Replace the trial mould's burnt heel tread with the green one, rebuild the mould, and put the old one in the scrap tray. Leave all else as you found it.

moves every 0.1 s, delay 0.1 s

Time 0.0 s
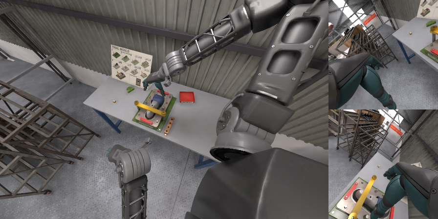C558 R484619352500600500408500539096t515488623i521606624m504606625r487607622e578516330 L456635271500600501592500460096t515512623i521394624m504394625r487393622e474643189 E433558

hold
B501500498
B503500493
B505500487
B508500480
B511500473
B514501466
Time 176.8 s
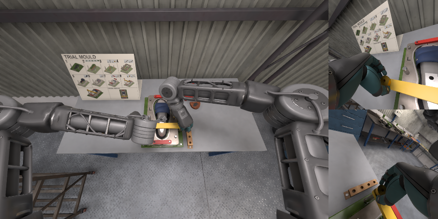C563 R522635296500600500558500419028t516524625i524568625m506566625r490541566e583565281 L469635295500600501566500425028t515476624i524431625m506433625r490460566e397567274 E500563

Ri500496501m500500499 Li500504501m500500499
Ri500495500m500501499 Lt500494499i500501500m500503499
Rt500503499i499498499m500498499 Lt501482496i499506498m500508497r500499498
R500501500t501514497i498493498m500492498r500500499 Lt502473492i498511496m500513495r500500497
Rt502522494i498490496m499488496r500500497 Lt503472491i498513496m499515494
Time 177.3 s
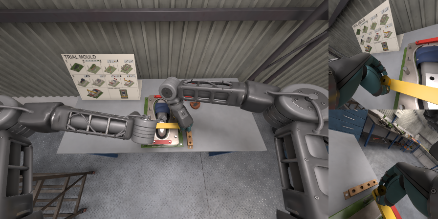C563 R522635296500600499559500419027t515523625i524564626m506565625r490541566e583565281 L469635295500600500566500425024t515474624i524434625m506435625r490460566e397567274 E500563

Ri499489497 Li498514496m499515494r500500497
Rr500500497 Lr500500497
Rr500500497 Lt502481494i499510497m500511496
Li499509497r500500497
R500500500500507500500r500500497 L500500500500506500500
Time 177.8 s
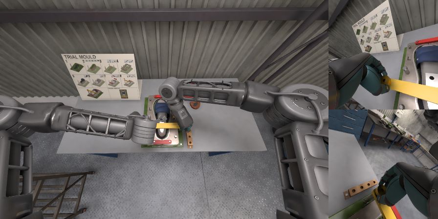C563 R522636296500600499559500419023t515525624i524563626m506563625r490541562e583565281 L469635295500600500566500425022t515473624i524435625m506436625r490460561e397567274 E500563

R500500500500518500500e507500498 L500500500500517500500r500499497e490491493
R500500500501531499500r500501497 L500500500500531500500
R500500500501543499500 L501500501500544500500
R500500500500551500500t503521494i497489496r500501498e532504488 L501500500500551500500t501480494r500499498e458494466
R501500500500553501500t503520495r500501498 L501500500500552499500t501479493i498510497
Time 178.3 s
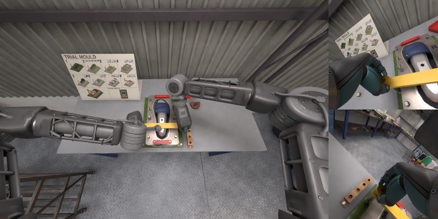C563 R522636296500600500518500402023t514525624i525563626m506563625r490541558e589567279 L469636295500600500528500404023t516473624i524434625m506436625r490459558e388563268 E500563

R501500500500553500500t503523494i498488496m500490496e540500480 L501499500500548499500t501476492i498511497m500512495r500499499e466497463
R500500500500554500500t503525492i498487495m500488495r500501499 L501499500500542499500t502473491i498512497m500514494r500499499
R501500500500554500500t504528491i498486495m500487495 L501500500500536499500t502473490i498514496m500515493
R501500499500553500500e537492471 L501499500500531499500e490494485
R501500499500551500500 L501499500500527500500
